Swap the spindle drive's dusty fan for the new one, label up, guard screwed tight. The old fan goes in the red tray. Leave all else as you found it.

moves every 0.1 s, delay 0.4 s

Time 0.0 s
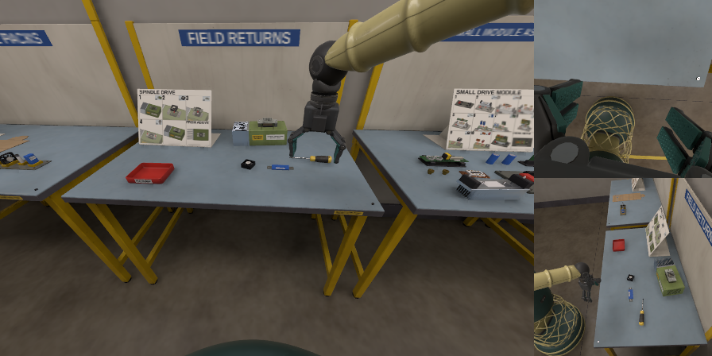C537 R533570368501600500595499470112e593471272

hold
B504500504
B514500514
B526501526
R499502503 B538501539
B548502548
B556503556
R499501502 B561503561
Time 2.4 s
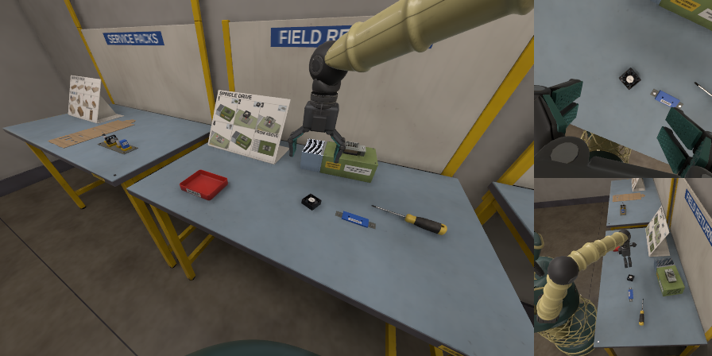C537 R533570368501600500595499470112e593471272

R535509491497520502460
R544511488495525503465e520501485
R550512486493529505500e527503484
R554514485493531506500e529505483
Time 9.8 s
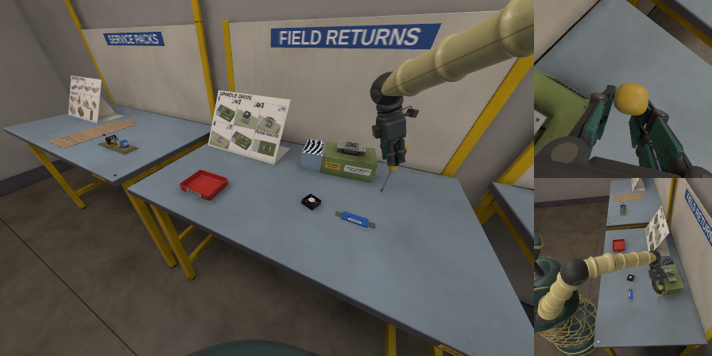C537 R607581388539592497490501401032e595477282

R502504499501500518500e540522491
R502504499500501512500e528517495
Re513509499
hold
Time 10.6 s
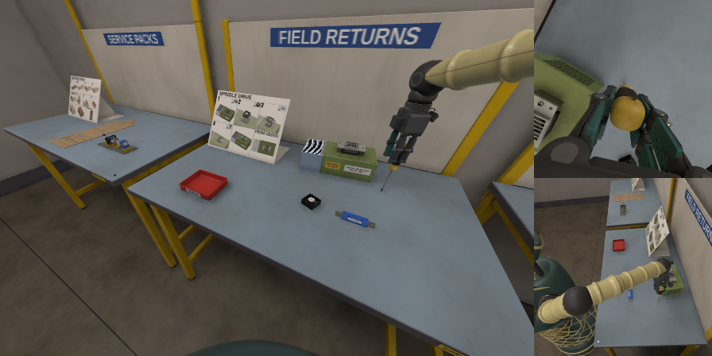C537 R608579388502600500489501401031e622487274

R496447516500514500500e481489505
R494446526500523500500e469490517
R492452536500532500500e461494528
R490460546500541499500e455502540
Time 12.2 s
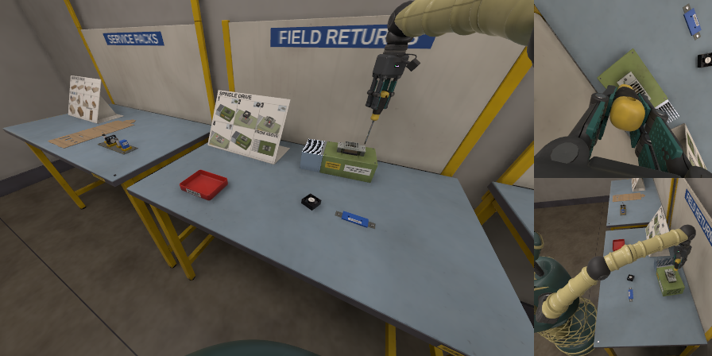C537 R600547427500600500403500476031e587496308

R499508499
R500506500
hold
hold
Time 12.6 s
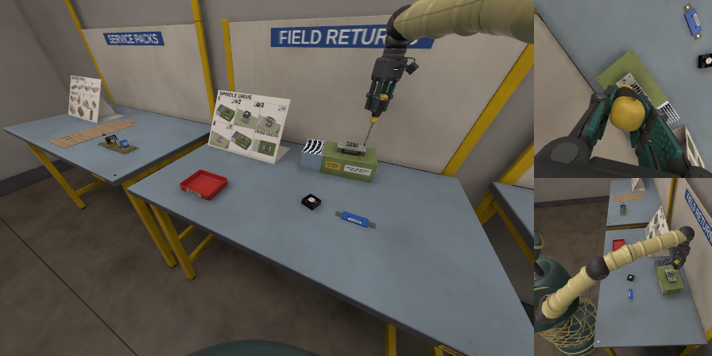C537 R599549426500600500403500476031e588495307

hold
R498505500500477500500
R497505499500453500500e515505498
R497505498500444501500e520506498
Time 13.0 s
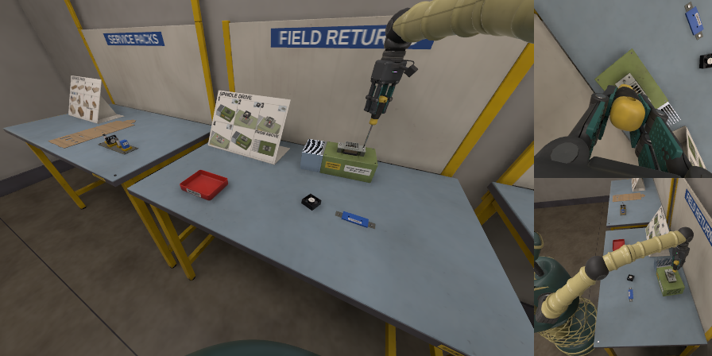C537 R600550426500600500403500476031e588495306

R499505498499443501500e521507497
R498505497499443501500e520507497
R499505497500443501500e520507497
R500504496500443501500e520507497
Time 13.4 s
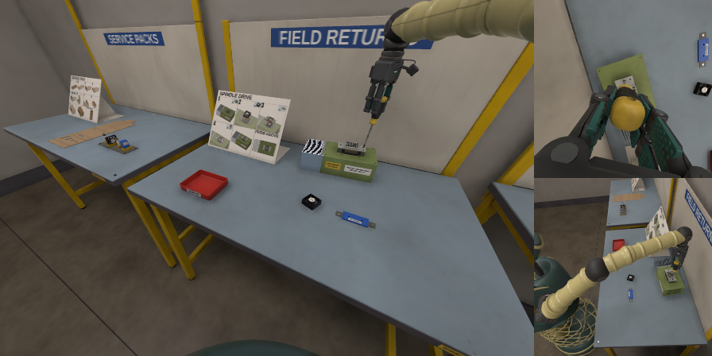C537 R599550425501600500423501436031e590495306

R501504496499444501500e520508497
R501504496499445501500e520509498
R502504496499445501500e518511499
R503504497499446501500e518512500
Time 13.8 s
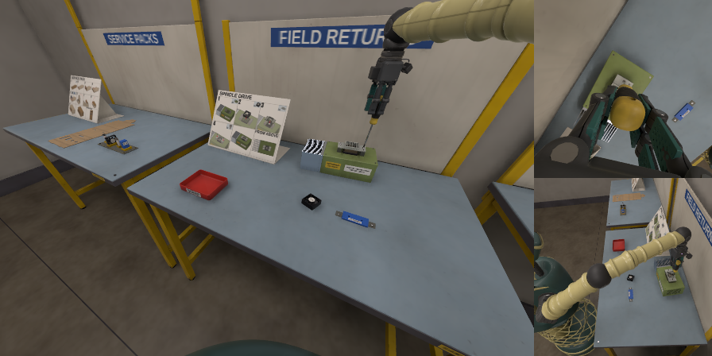C537 R598550424501600501498501400031e598497304

R504504497499446501500e517512502
R504504498499446500500e516513502
R504504498499446500500
R505504499498446500500
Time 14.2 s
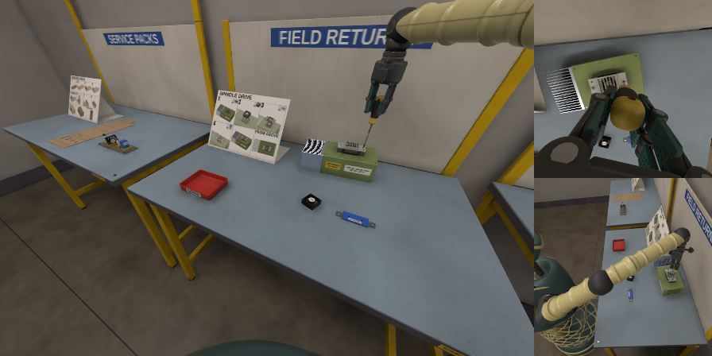C537 R598550422501600501572500431031e606499302

R505504500499446500500e511514504
R505504500499447499500e511515505
R505504501499448500500e509514505
R504505502499448500500e506513506
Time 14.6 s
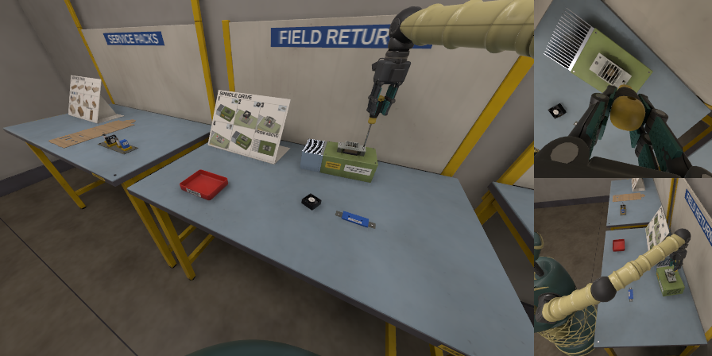C537 R599550422500600501600500505031e612504302

R503505503499448499500e505513507
R502505503499448499500e504513507
R502505504499449500500e503513507
R502505504500449500500e504512506
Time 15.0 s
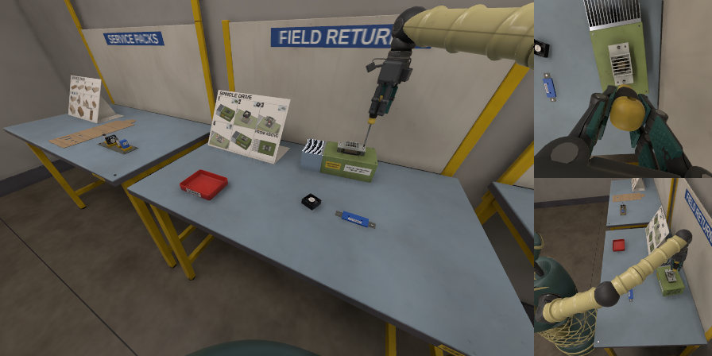C537 R601550422499600501566500575031e617509303

R501505504500448500500e503512506
R500505503500448500500e503511506
R499505503499449500500e501510506
R499505503499449500500e501510506
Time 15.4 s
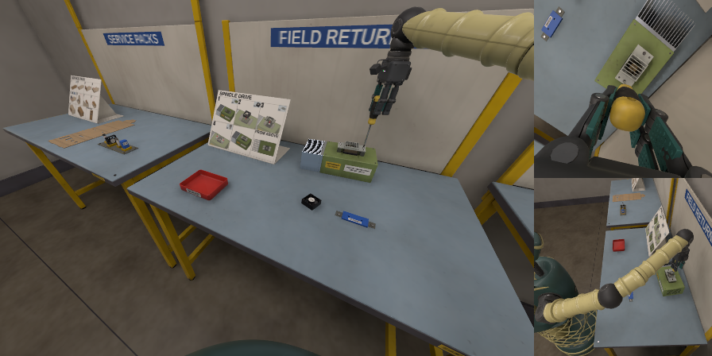C537 R602550424500600501495499600031e618514306

R498505503499448500500e500510506
R498505502499448500500e501510505
R498505501500458500500e502508503
R500505501500479500500e502505501
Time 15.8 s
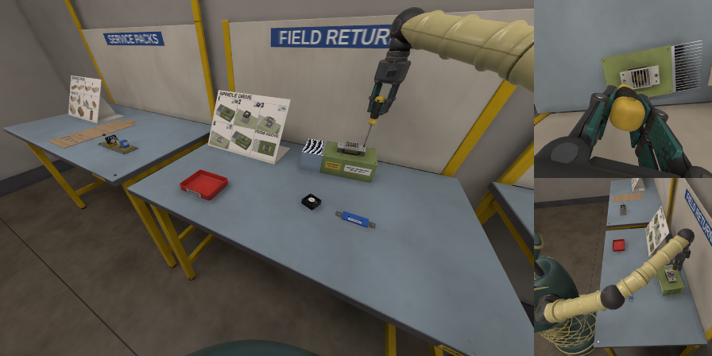C537 R601550425500600501427499568031e619518308

hold
hold
hold
R501500500499502499500
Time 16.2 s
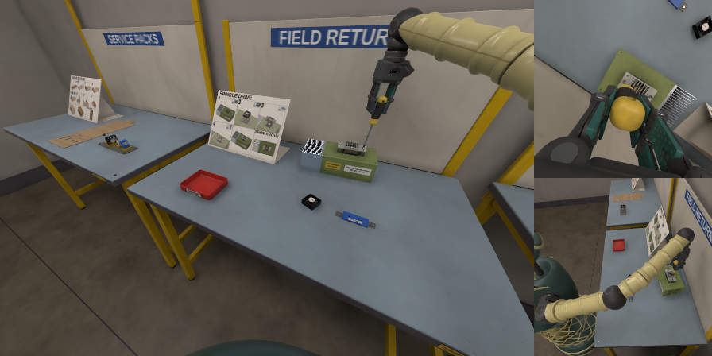C537 R600550426500600501400500508031e619521310

R501496500499507499500
R502494499500524499500e493486496
R503494498500541499500e490478492
R502496497500549500500e490477492
R502498497500551500500e494484494
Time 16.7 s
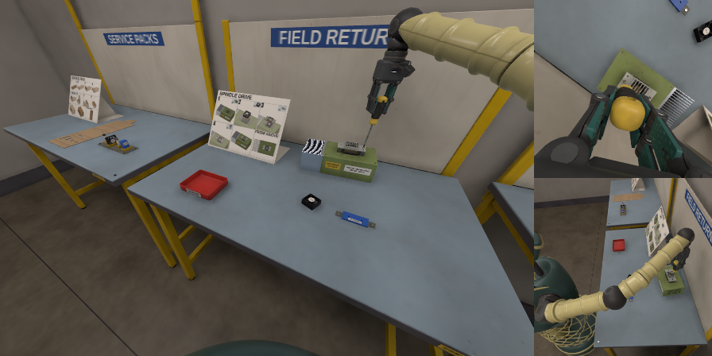C537 R600550426499600500400499508031e618521310

R502499497500551500500
R501499496500551500500
R500499496500551500500
R499499496499551500500e496490495
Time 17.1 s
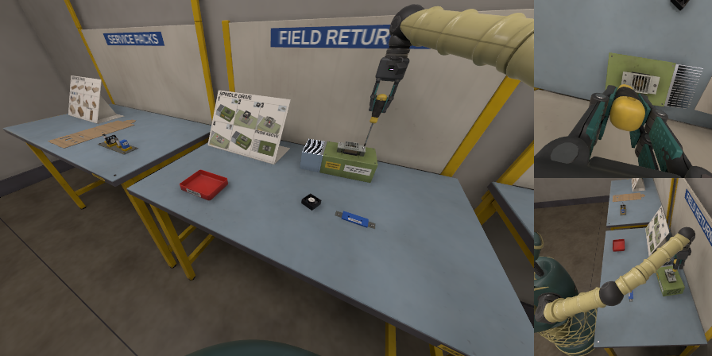C537 R601548425500600500418500557031e615514308

R499499497499551500500e495491496
R498499497499552500500
R497499496500552499500
R496499497500553499500e491489495
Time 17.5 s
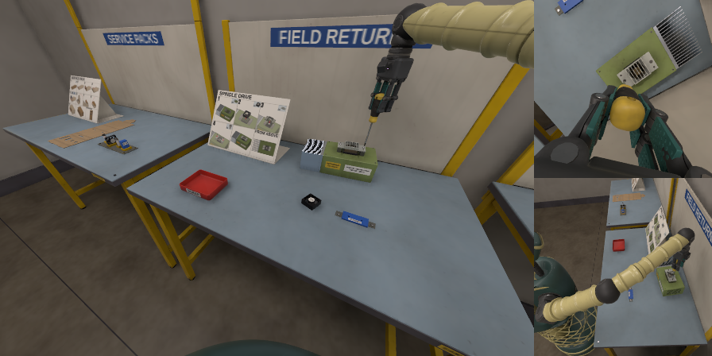C537 R602548424500600500482500598031e613508305

R496499498500553500500e491491497
R496500499500553501500e489490498
R495499499500553500500e487489498
R495499499499553500500
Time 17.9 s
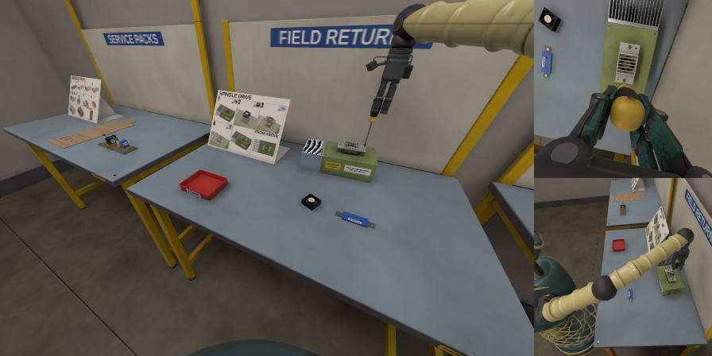C537 R601549422500600500557500582031e610503303

R496499501499553500500
R496499502500553500500
R496499502500554499500e483492501
R496499502500555500500e483493502
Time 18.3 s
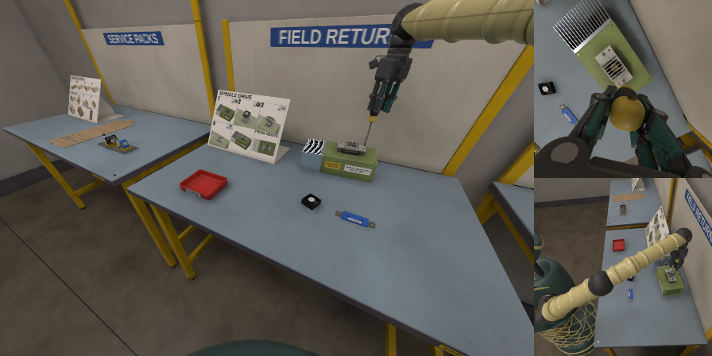C537 R600548422500600500599500516031e605499302

R498500504500556500500e482494504
R498499504500556500500e481495505
R499499504500556500500e480497505
R500499503500553500500e481498505
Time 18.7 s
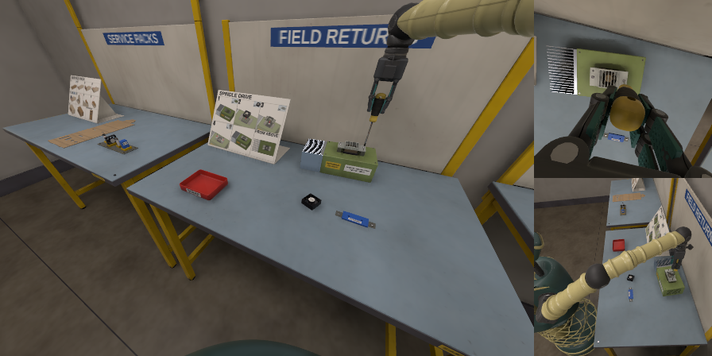C537 R598548422500600500580500439031e598495302

R500499502500534499500
R500499501500513499500
hold
hold
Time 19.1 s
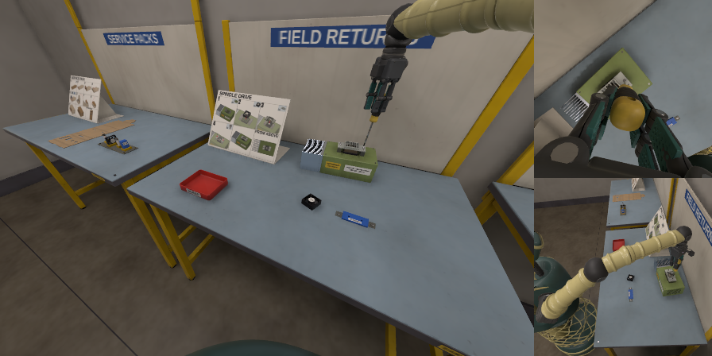C537 R598548424500600500507500400031e590493304

R500501500
R501502500
R501505500
R500507500500496500500
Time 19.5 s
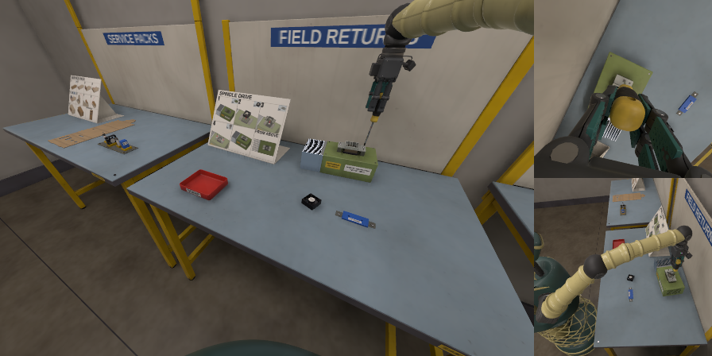C537 R598548424500600500476500403031e586493305

R499505498500477500500
R499503496500456500500e518501495
R501503496500446500500e524504495
R502503496499444501500
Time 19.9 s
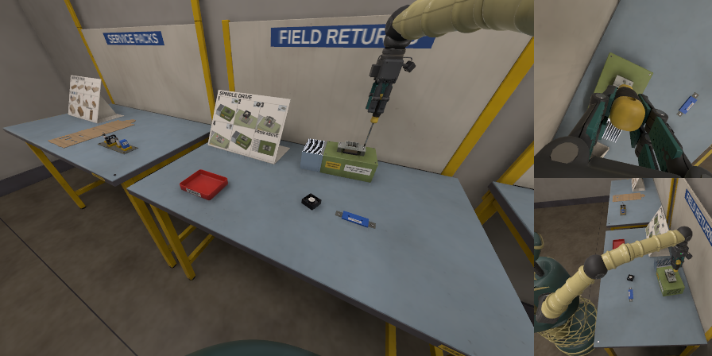C537 R598550425500600500476500403031e586493305

R503503496499443501500
R502503496499443500500
R503503497499445500500e521510499
R504503497499446500500
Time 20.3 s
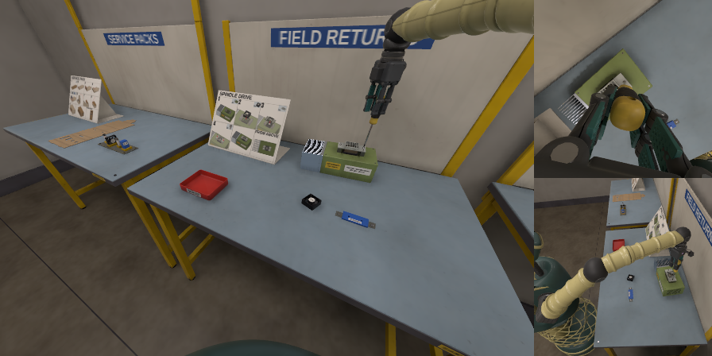C537 R598550424501600501530500405031e592493303

R505503498499446500500
R505503498499446500500
R505503500499446499500e515515504
R505503501499446499500e514516505
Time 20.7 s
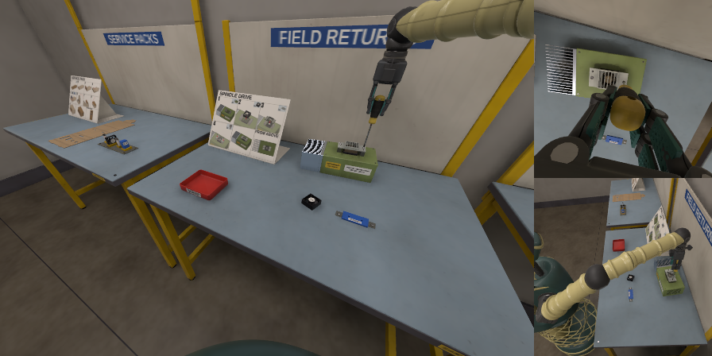C537 R599550422501600501591500459031e601496301

R505503501499446499500e511514505
R504503502500446499500e510513505
R503503503500446498500e509513505
R503503503500447499500
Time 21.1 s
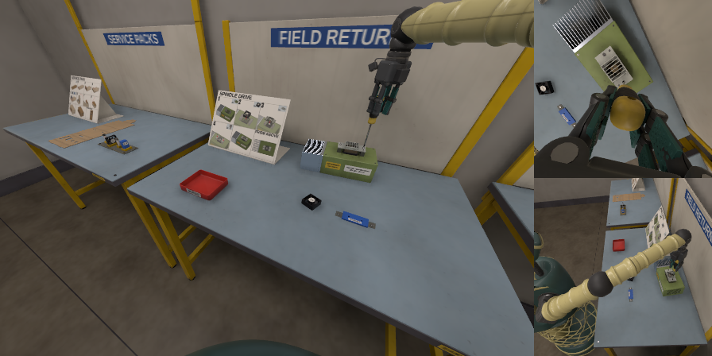C537 R600550422499600501592500538031e608500301

R502503504500448499500
R501503504500449499500
R500503504500449499500e504512506
R499503503500448499500e506513506
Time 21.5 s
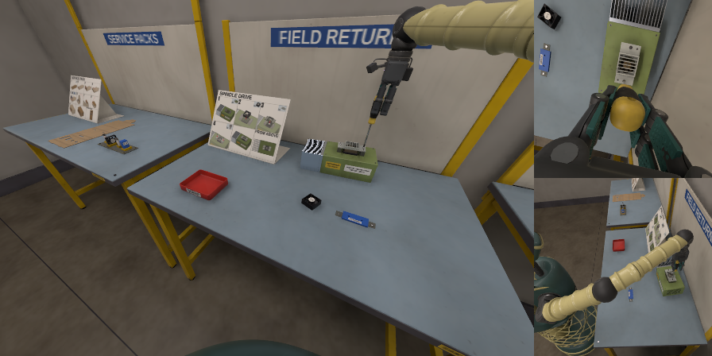C537 R602550423499600501536500593031e613506303

R499503502500448500500
R499504502500449500500
R498504502499448500500
R497503502499448499500e501511507
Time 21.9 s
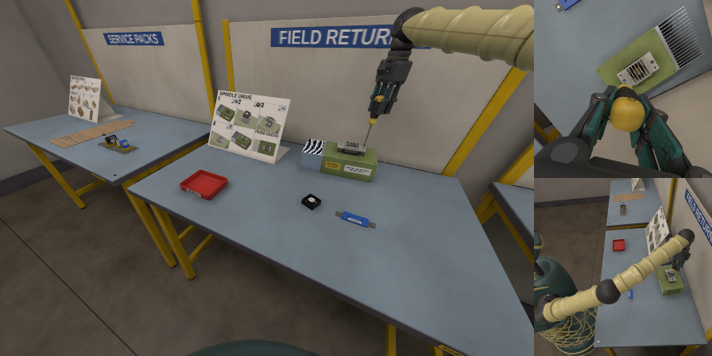C537 R602550424500600500461500592031e615511306

R498500501499465499500
R500496499499490500500
R502494498499517499500
R503494498499539499500
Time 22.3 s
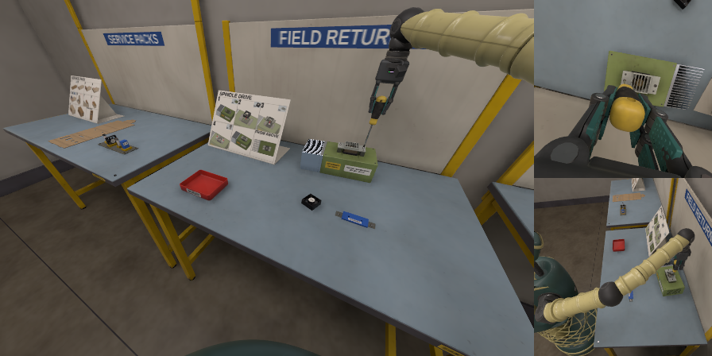C537 R601550426499600501408499538031e616515308

R501497498500549499500
R502499497500550500500e500493495
R502499496500551500500
R502500497500551500500
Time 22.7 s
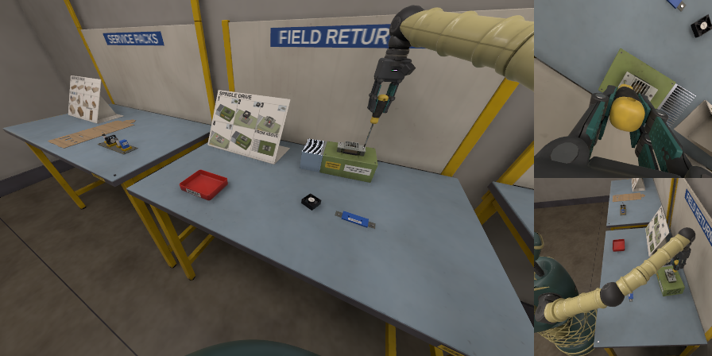C537 R601549426500600500402500521031e615515309

R500499497500550500500e497491495
R499498496499551500500
R499500496499551500500
R498499497500551500500e495489494
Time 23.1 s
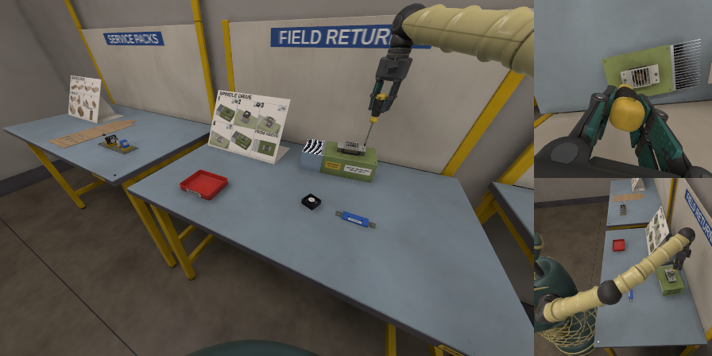C537 R602548425500600500443500582031e614511307

R497498496500552500500
R497499497500553500500
R496499498500554500500e491489497
R496499498499554500500e490491498
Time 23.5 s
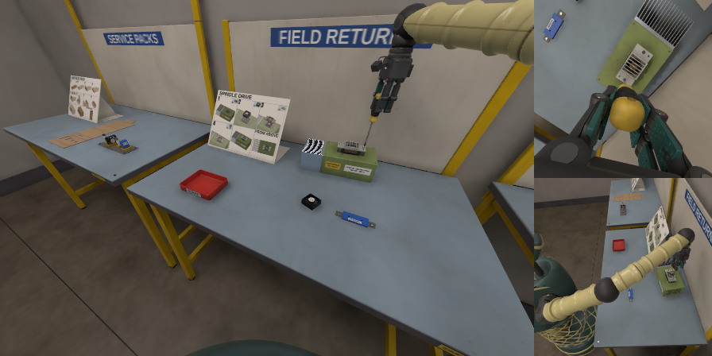C537 R602548423500600500516500599031e612507304

R496499499500553500500e488490498
R495499500500553500500e486489499
R495499500500553500500e485489500
R496499501500553500500e484490501
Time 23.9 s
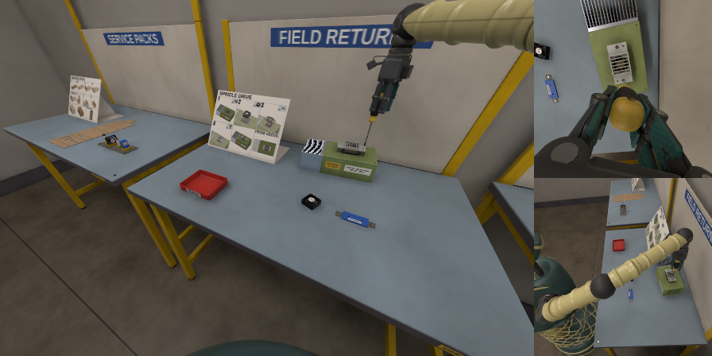C537 R601548422500600500582500557031e609502302

R496500502499554500500e482493502
R497499503499555500500e481493503
R497499504500555499500
R498499503500556499500
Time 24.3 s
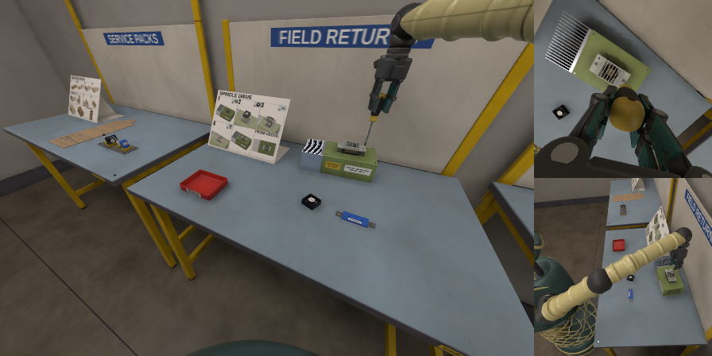C537 R599548422500600500598500480031e603497302

R499499503500556500500e483497504
R500500504500555500500
R500500503500539500500
R499499501500516500500
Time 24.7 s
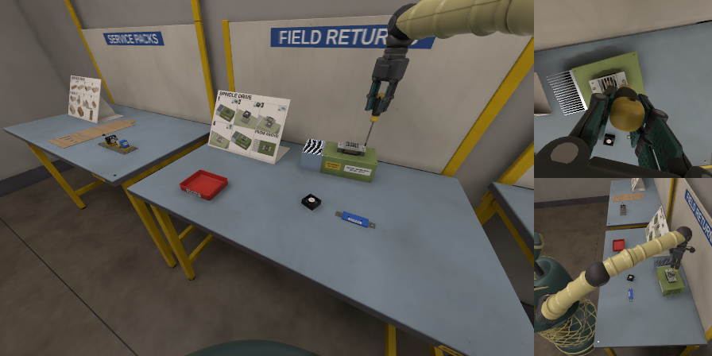C537 R598549423500600500551500414031e595494303

hold
hold
R499501500
R497502501
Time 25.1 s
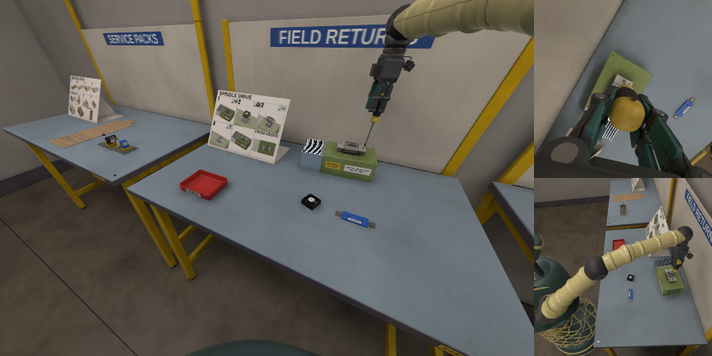C537 R598549424500600500479500402031e587493305

R498505500
R499507500500497500500
R500505498500477500500
R500504496500456500500e518502495
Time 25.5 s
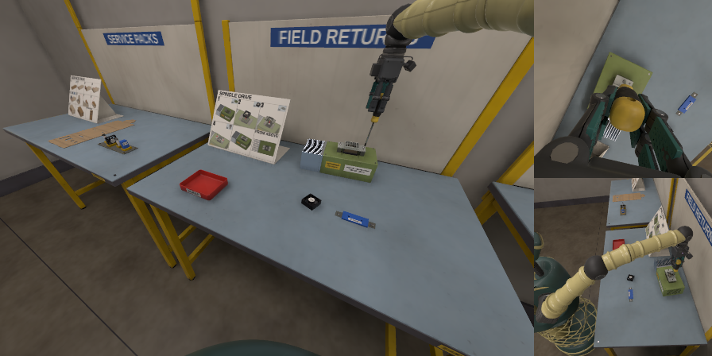C537 R598549424500600500476500403031e587493305

R501503495500446500500e523504494
R502503495500444501500e524506495
R503503496499443501500e522508496
R503503496499443500500e521508498
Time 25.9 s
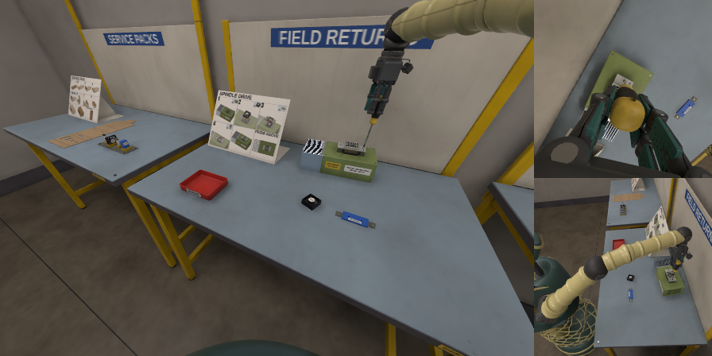C537 R598550424500600500491500400031e588493305

R504503497499445500500e521510498
R505503497499446500500e520511499
R506503498499446500500e518512500
R506503499499446500500e516513502
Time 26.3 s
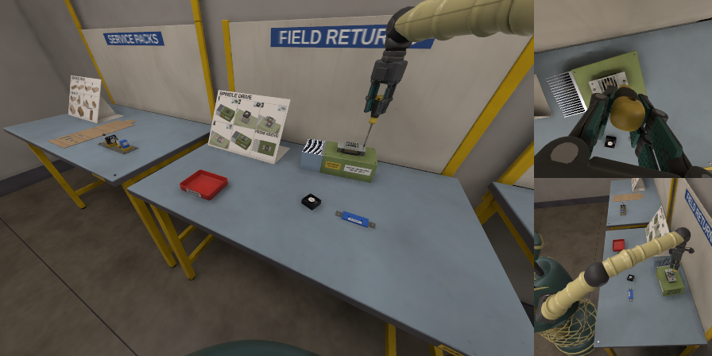C537 R598550422500600501567500426031e597495302

R506503500499446500500e514513503
R505503501499446499500e513514503
R505503501500446499500
R505503502500446499500
